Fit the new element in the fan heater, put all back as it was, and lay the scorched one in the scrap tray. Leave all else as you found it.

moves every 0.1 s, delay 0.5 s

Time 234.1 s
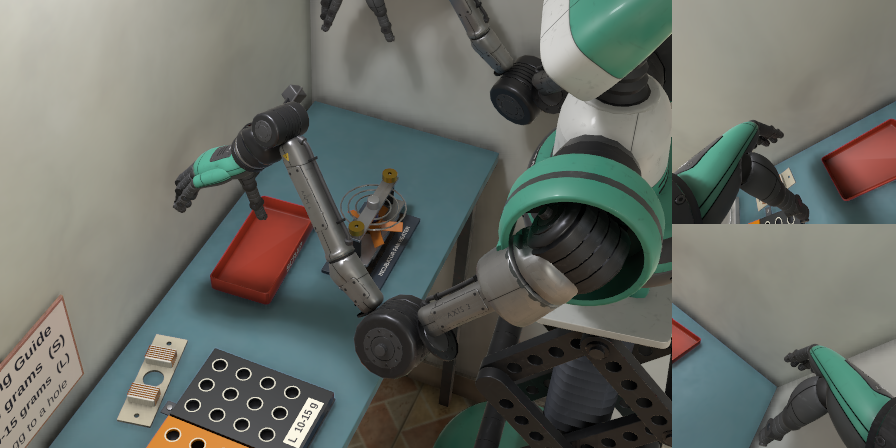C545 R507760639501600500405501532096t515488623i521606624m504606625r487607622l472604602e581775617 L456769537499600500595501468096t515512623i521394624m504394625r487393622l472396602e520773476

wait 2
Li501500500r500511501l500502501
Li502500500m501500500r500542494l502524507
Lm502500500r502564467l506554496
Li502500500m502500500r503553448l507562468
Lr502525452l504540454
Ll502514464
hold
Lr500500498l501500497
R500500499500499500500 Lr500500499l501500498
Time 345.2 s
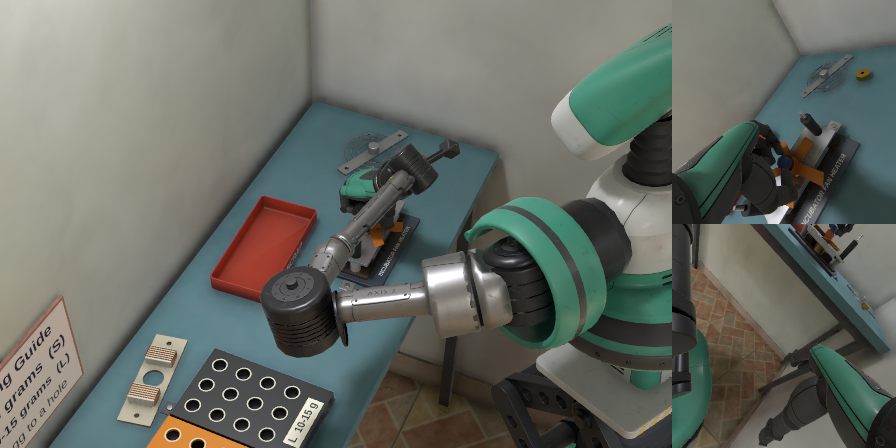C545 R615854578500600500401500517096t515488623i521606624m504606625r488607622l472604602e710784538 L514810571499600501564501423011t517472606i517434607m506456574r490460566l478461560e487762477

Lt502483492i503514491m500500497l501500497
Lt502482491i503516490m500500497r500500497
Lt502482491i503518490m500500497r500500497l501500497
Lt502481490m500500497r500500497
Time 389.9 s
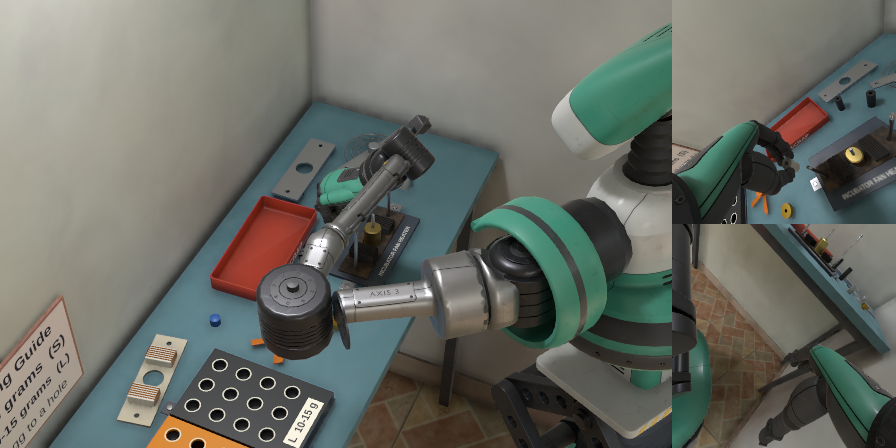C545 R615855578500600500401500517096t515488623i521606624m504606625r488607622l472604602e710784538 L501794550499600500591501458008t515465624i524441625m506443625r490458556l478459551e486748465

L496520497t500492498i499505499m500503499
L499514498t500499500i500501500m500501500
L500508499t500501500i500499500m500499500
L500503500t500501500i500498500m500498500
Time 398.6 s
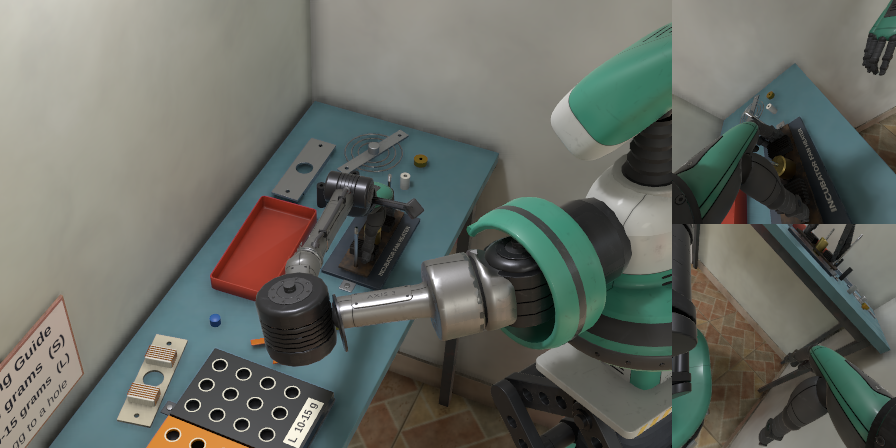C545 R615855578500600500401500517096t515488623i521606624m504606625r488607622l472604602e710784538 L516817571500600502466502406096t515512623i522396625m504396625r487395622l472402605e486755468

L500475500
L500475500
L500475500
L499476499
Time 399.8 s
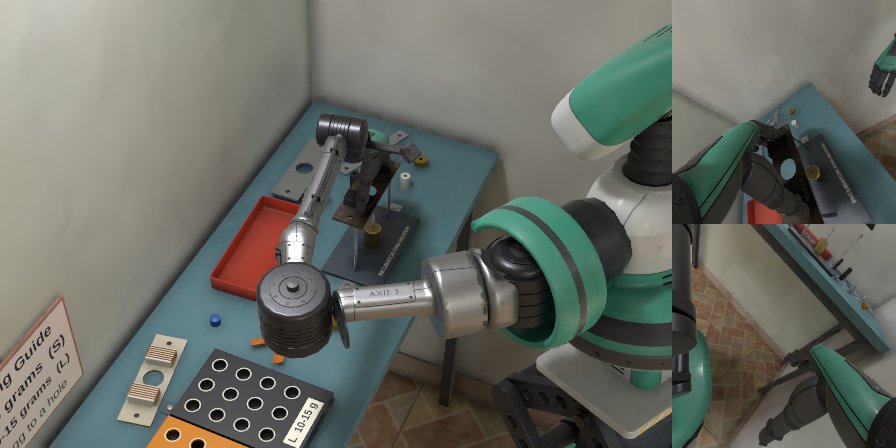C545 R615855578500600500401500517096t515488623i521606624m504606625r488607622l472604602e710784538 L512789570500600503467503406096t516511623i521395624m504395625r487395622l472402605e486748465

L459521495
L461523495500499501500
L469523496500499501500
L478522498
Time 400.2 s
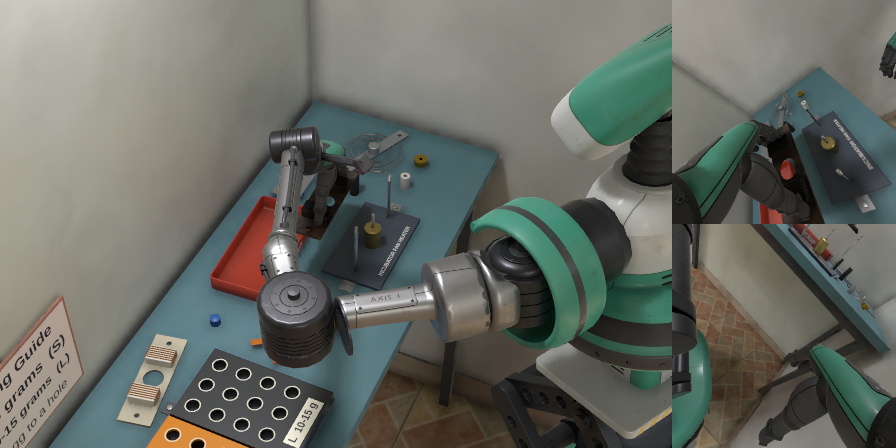C545 R615855578500600500401500517096t515488623i521606624m504606625r488607622l472604602e710784538 L493794568500600503468503405096t516511623i521395624m504395625r487394622l472402605e487748462

L489517499500499500500t498456502
L497511499
L500505500
L501501500
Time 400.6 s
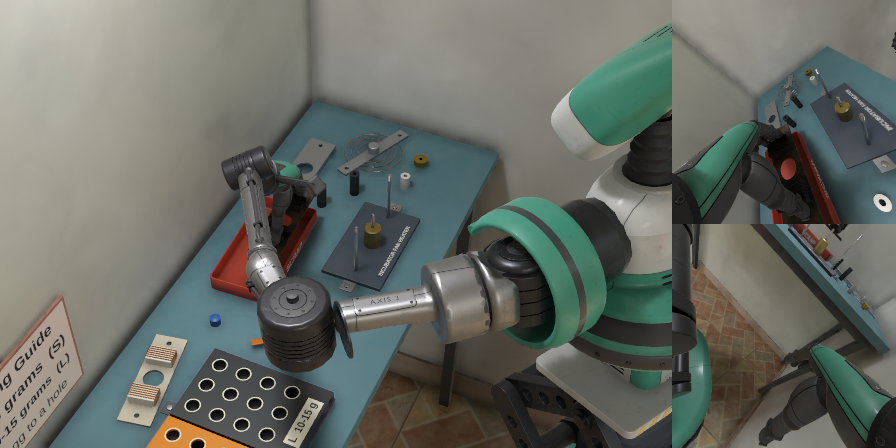C545 R615854578500600500401500517096t515488623i521606624m504606625r488607622l472604602e710784538 L476804566500600502470502405096t516511623i521395624m504395625r487395622l472402605e487751462

hold
hold
hold
L501505499
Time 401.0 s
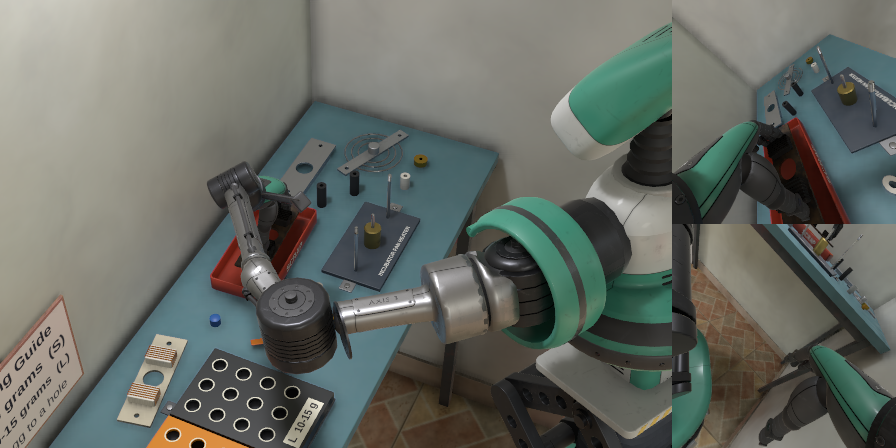C545 R615855578500600500401500517096t515488623i521606624m504606625r488607622l472604602e710784538 L471810566501600502471502404096t516511623i521395624m504395625r487395622l472402605e487753463

L502512499t497457502i499521504e500498500
L502518499500499500500e500501501
L500519500t498467504i499516504m500513501r502506501l500501501
L500517499t500489503i500505502m500505501r501502501l500500501
L501511500t501500500i500500499m500499500r500499500l500499500
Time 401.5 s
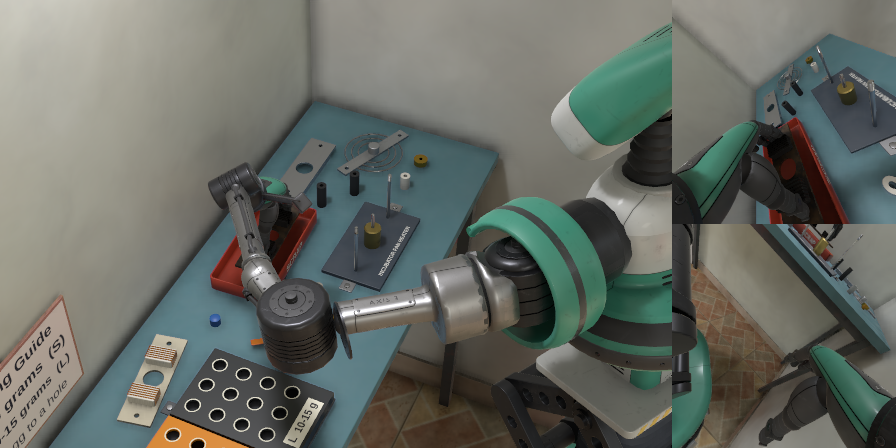C545 R615855578500600500401500517096t515488623i521606624m504606625r488607622l472604602e710784538 L472811566500600502471502404096t516511623i521396624m504395625r487395622l472402605e487753463

L501505500t501500500i500499499l500498499
Lt501500500i500498499m500498500r500498499l500498499
Lt501500500i500497498m500497499r500497498l500498498
L500501500t501503498i500490494m500494497r500494497l500493496
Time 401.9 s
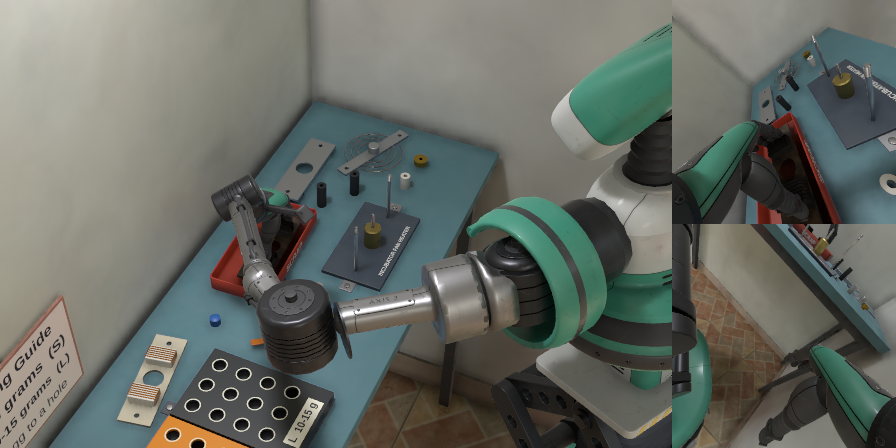C545 R615855578500600500401500517096t515488623i521606624m504606625r488607622l472604602e710784538 L472818565500600502472502404096t514511623i521395624m504395625r487394622l472402605e487754464

Lt500505497i500486491l501493496
Li500491493l500493496
Lt501502499i500498499l500495497
Lt501499500i500504503
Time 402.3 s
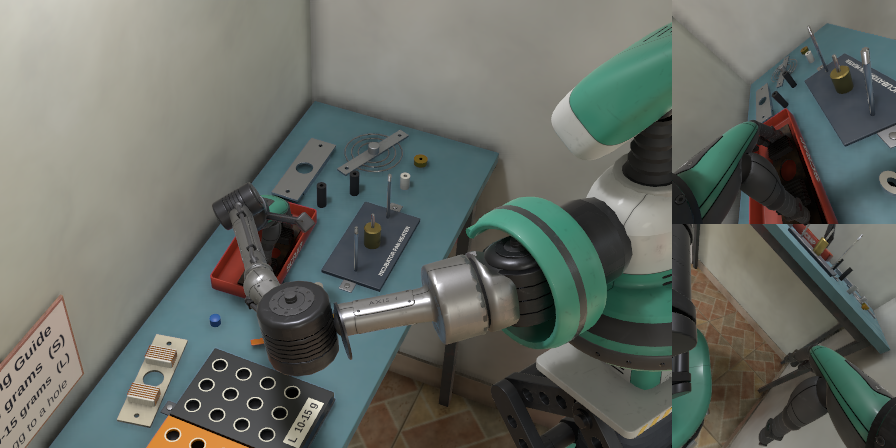C545 R615854578500600500401500517096t515488623i521606624m504606625r488607622l472604602e710784538 L472821565500600503472503404096t515515622i521395624m504394625r487393622l472401605e487755464

Li500505504l499497498
hold
L500499500t498500500i500502501
L500495500
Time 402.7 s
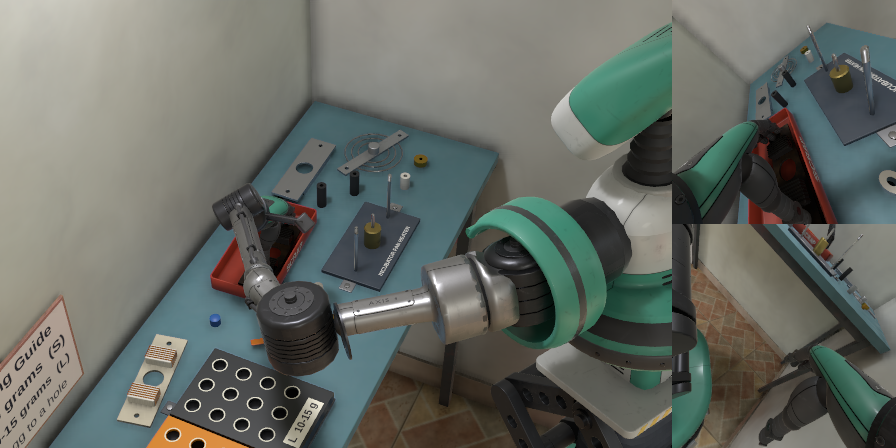C545 R615855578500600500401500517096t515488623i521606624m504606625r488607622l472604602e710784538 L472821565500600503472503404096t516519620i521383617m504389622r487388619l473394601e487755464

L500490500
L500483500
L499477499
L495478491
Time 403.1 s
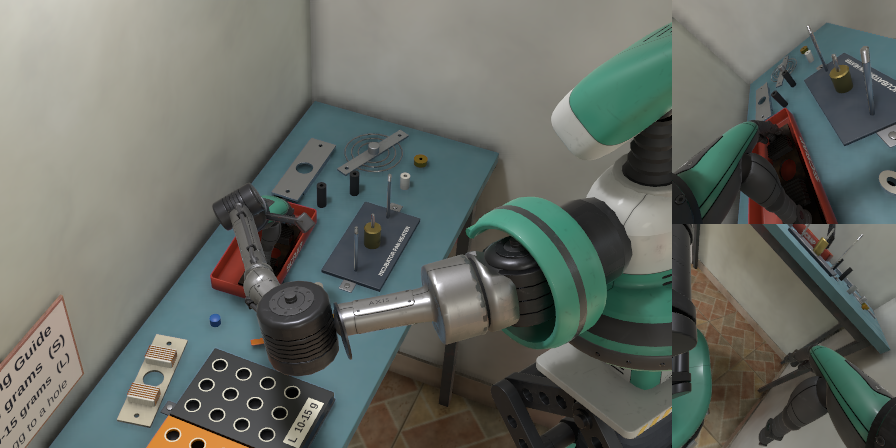C545 R615854578500600500401500517096t515488623i521606624m504606625r488607622l472604602e710784538 L472821565500600502472502404096t517518620i521388621m504388622r487388619l472391599e487755464

L489482482500499500500
L481487471500498500500
L475492461500498500500
L472496456500498500500
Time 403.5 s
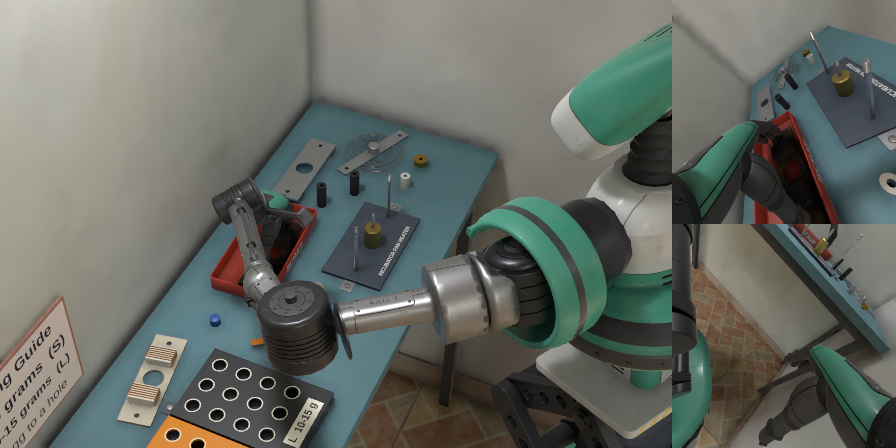C545 R615855578500600500401500517096t515488623i521606624m504606625r488607622l472604602e710784538 L472817565500600503472503404096t515518620i521389621m504388622r487388619l472391599e487754464

L472498456500498500500
L472499457500497500500
L472500456
L473501456499498500500
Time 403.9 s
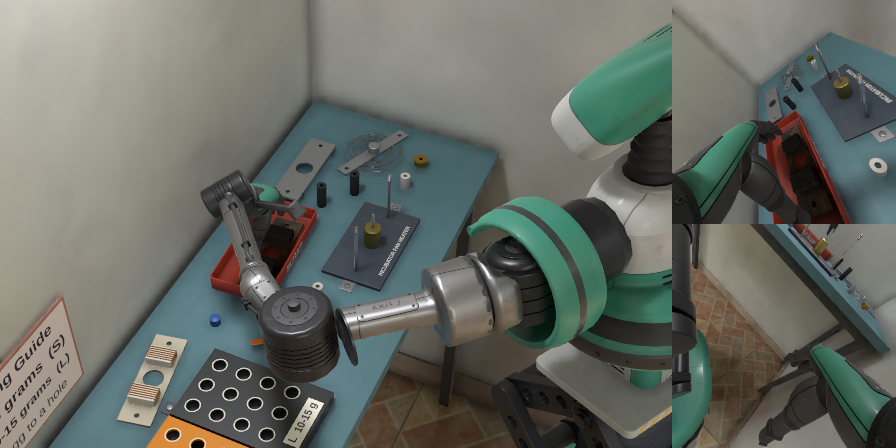C545 R615855578500600500401500517096t515488623i521606624m504606625r488607622l472604602e710784538 L469810560500600503473503404096t515518620i521389621m504388622r487388619l472391599e488751457

L472502456499497500500
L472503456500497500500
L472504457500498500500
L472505457500498500500
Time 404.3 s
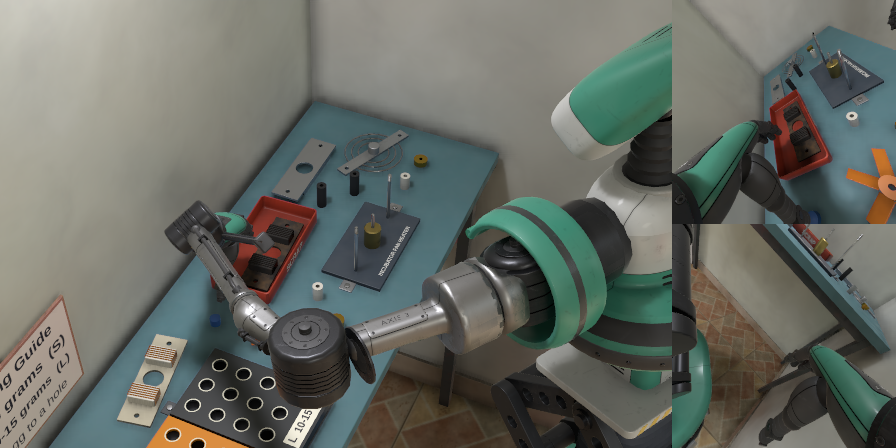C545 R615854578500600500401500517096t515488623i521606624m504606625r488607622l472604602e710784538 L455808539499600503477503403096t515518620i521389621m504388622r487388619l472391599e492748446

L473507458499498500500
L477510464499498500500
L482513472500498500500
L490514484
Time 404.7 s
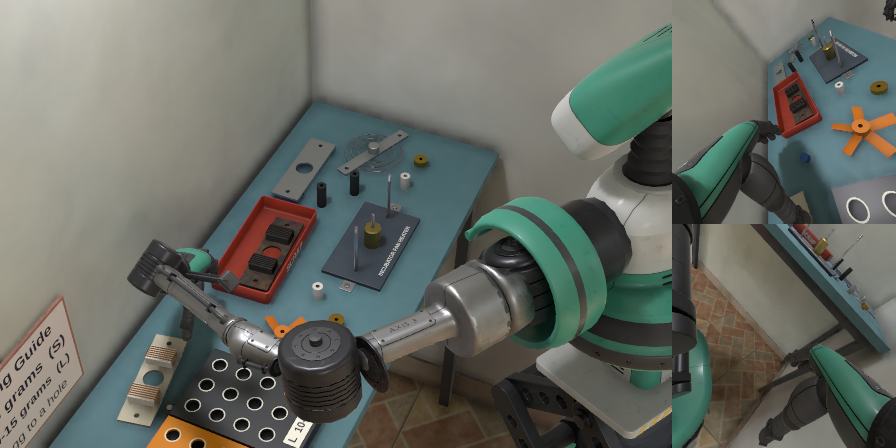C545 R615854578500600500401500517096t515488623i521606624m504606625r488607622l472604602e710784538 L443809520499600503481503402096t515518620i521389621m504388622r487388619l472391599e495746439

L497512495
L500507500
hold
hold
